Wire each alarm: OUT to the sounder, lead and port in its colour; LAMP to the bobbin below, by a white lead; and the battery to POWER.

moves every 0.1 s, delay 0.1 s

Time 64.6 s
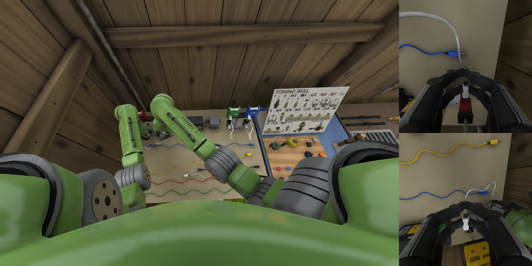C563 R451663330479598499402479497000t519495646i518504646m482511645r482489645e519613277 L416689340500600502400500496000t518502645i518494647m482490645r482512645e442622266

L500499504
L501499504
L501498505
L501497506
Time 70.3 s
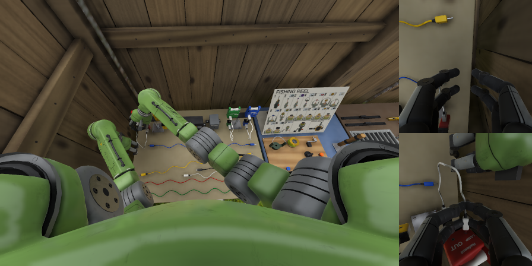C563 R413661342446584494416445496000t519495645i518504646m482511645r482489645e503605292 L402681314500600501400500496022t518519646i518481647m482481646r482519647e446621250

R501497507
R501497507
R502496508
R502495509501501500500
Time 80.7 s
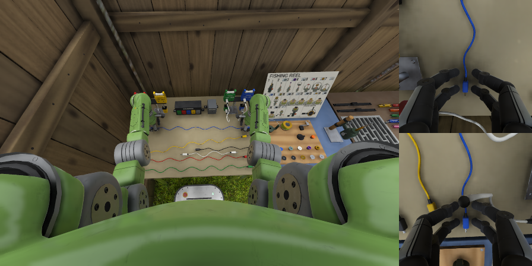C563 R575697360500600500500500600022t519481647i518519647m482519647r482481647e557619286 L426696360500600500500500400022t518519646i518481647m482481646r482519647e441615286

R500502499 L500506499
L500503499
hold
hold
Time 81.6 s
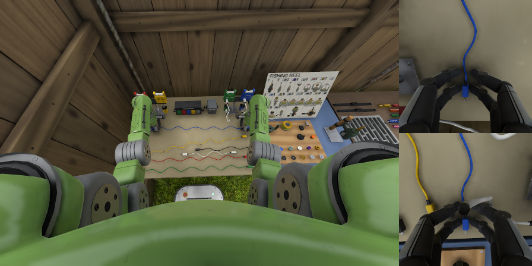C563 R575698360500600500500500600012t519486647i518514647m482514647r482486647e557619286 L426698360500600501500501400013t518515646i518486647m482485646r482515646e440615286

Rt500505500i500495500m500494500r500506500 Lt500496500i500505500m500505500r500495500
Rt500505500i500495500m500499499r500501499 Lt500496500i500505500m500500501r500499500
Rt500505500i500495500m500500499 Lt500496501i500505500m500499500r500501500
Rt500505500i500495500 Lt500496501i500505500
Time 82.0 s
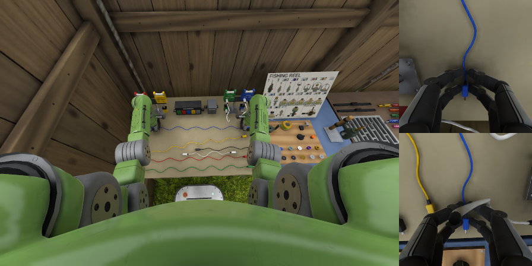C563 R575698360500600500500500600000t519493647i518509647m482514647r482487647e557619287 L426698360500600501500501400003t518510646i518491647m482487647r482514647e440615287

Rt500505500i500494500 Lt500495500i500505500
Rt500506500i500494500 Lt500494500i500506500
Rt500502499i500495499 Lt500493499i500507499
Rt500518490i500475486m500475489r500524489 Lt500497499i500503499m500502500r500499500
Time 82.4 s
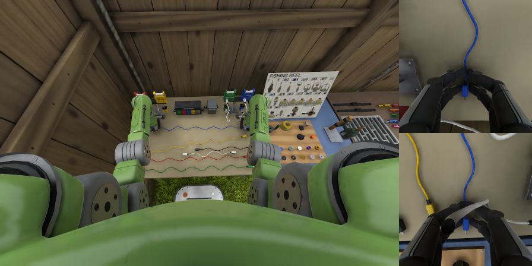C563 R575698360500600500500500600000t519494648i518508649m482514647r482487647e557619287 L426698361500600501500501400000t518507648i518493648m482486647r482514647e440615287

Rt500533477i500456465m500456470r500543471 Lt500481489i500526485m500525488r500475488
Rt500541466i500447446m500447452r500552453 Lt500467477i500545464m500544470r500456470
Rm500448453 Lt500458465i500554445m500552453r500448453
Ri500449448 Li500553446r500449454
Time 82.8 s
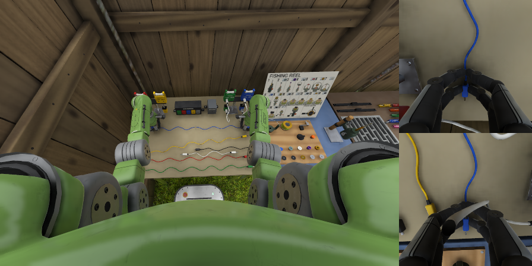C563 R575698360500600500500500600000t519497646i518506647m482511646r482489646e557619286 L426698360500600501500501400000t518505646i518496647m482489646r482511646e440615286

Rt500538468r500551454 Lt500461467i500551448m500551454r500450455
Lt500461468
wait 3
Rt499534473i500451455m500452460r500548460
Rt499516488i500471479m500469481r500530482
Rt500493499i500501496m500497497r500503497
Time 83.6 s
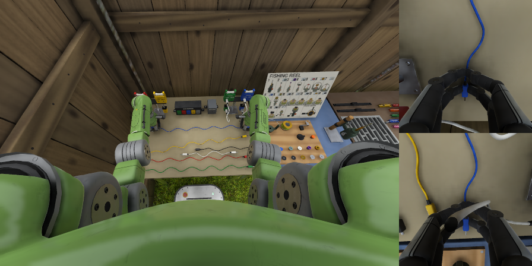C563 R575698360500600500500500600000t519497646i518506647m482511646r482489646e557619286 L426698360500600501500501400000t518504646i518495647m482489646r482510645e440615286

Rt500484501i500513500m500508501r500492501
Rt500483502m500509501r500491501
Rt500489502m500508501r500491501
R500495499m500504500r500496500
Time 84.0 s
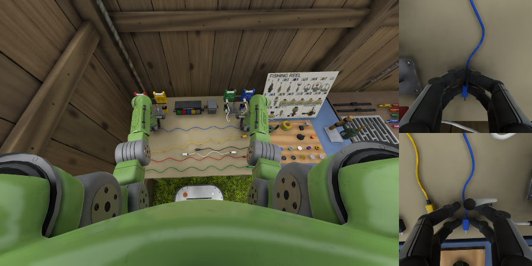C563 R575698360500600500500500600021t519480647i518517647m482519647r482481647e557619286 L426698360500600501500501400000t518504646i518495647m482489646r482510645e440615286

R500490499t500501500m500501500
R500485499t500501500m500499500r500501500
R500481499i500501500
R500482499
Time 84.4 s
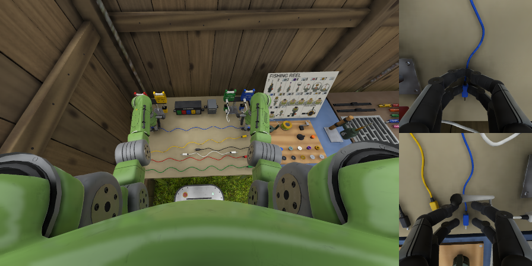C563 R575692360500600500500500600022t519481647i518518647m482520647r482480646e557618285 L426698360500600501500501400000t519504646i518495647m482489646r482510645e440615286

R500484500
R500488499
R500491499
R499495499500500501500
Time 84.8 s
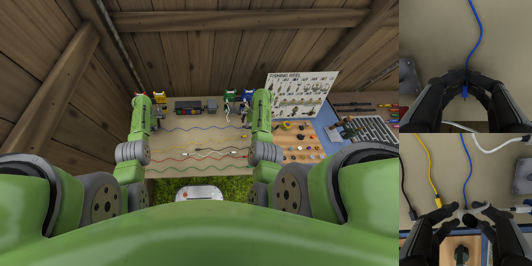C563 R575687360500600500500500600022t519481647i518519647m482519647r482481647e557616285 L426698360500600501500501400000t518504646i518495647m482489646r482510645e440615286

hold
R500499499
hold
hold
hold
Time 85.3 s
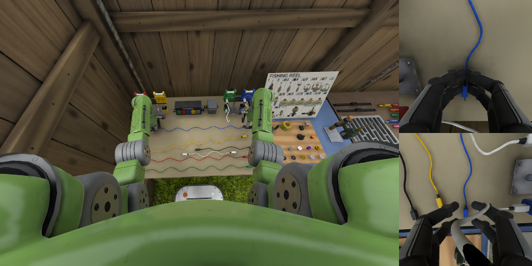C563 R575687360499600500500500600022t519481647i518519647m482519647r482481647e557616285 L426698360500600501500501400000t518504646i518495647m482489646r482510645e440615286

R501505499
R503511499500501499500
R503515500
R503517500500501500500
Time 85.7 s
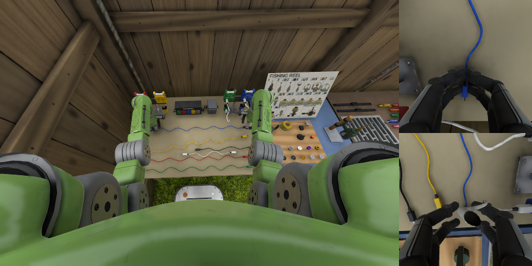C563 R576691360500600500501500600022t519481647i518519647m482519647r482481647e557617286 L426698360500600501500501400000t518504646i518495647m482489646r482510645e440615286

R502516500500501500500
R500513499
R500509499
R500507498
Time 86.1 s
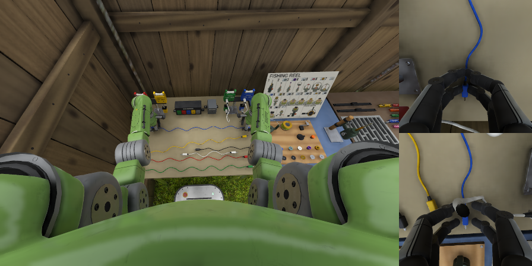C563 R576697360499600500502500600022t519481647i518519647m482519647r482481647e558618287 L426698360500600501500501400000t518504646i518495647m482489646r482510645e440615286

hold
R499501499
hold
Rt500505500i500494500m500495500r500505500
hold
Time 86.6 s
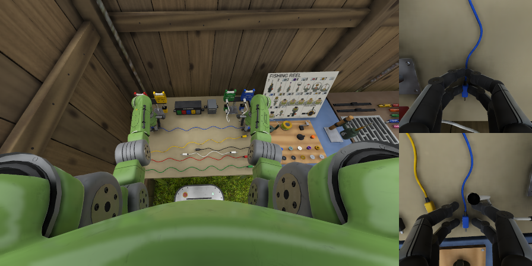C563 R576698360500600500502500600022t519481647i518519647m482519647r482481647e558619287 L426698360500600501500501400000t518504646i518495647m482489646r482510645e440615286

Rt500505500m500494500r500505500
Rt500505500i500494500m500494500r500505500
Rt500505500i500494500m500494500r500505500
Rt500505500i500494500m500494500r500505500
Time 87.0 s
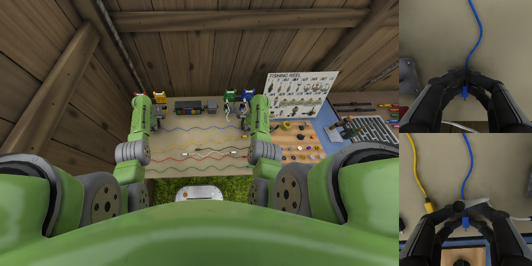C563 R576698360500600500502500600008t519488647i518512647m482513647r482486647e558619287 L426698360500600501500501400000t518504646i518495647m482489646r482510645e440615286

Rt500505500i500494500m500499500r500500499
Rt500505500i500494500m500500499r500500499
Rt500506500i500494500
Rt500506499i500493499
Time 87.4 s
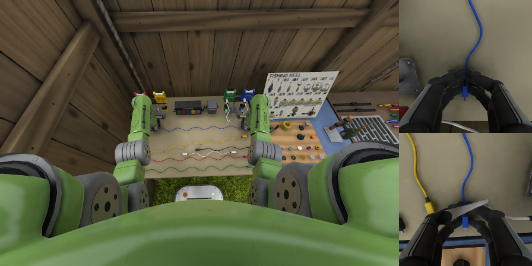C563 R576698360500600500502500600000t519492648i518507648m482513647r482485647e558619287 L426698360500600501500501400000t518504646i518495647m482489646r482510645e440615286

Ri500495498m500498499
Rt500519490i500473485m500475488r500524489
Rt500533477i500456464m500456470r500543471
Rt500541466i500447445m500448453r500552454
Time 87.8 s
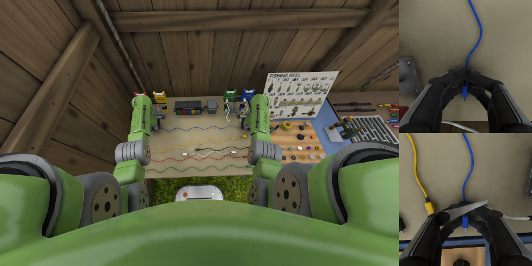C563 R576698360499600500502500600000t519495647i518505648m482511646r482487646e558619287 L426698360500600501500501400000t518504646i518495647m482489646r482510645e440615286

R500500499t500539467i500448446
Ri500449447
hold
R500498499 L500498499
R500491499 L500492499
